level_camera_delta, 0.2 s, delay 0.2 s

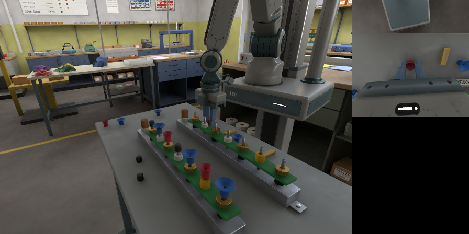R 113 308 657, 0 100 0, 56 0 -83, 22. Base. Camera 326, -1 40 92, 100 4 0

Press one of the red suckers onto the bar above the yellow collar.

R507453467500500500497 B500500500
